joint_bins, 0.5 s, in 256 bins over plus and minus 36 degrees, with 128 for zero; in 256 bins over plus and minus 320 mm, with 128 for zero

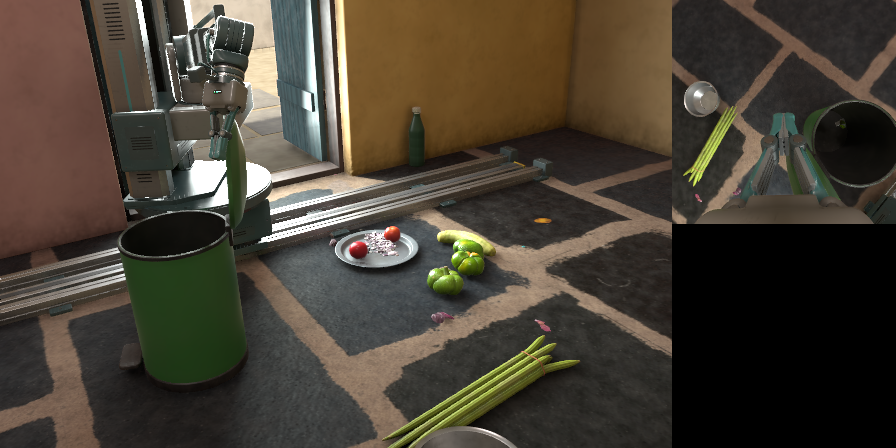R joints 69 101 88 105 -19 -74 -138, 250 -718 565, -13 -52 -84, -94 33 -6, 0. Torso joints 146. Base. Camera 543 -1852 923, -6 91 -41, 100 4 -6

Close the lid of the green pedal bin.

107 122 116 116 114 128 138 3 128 128 128 128
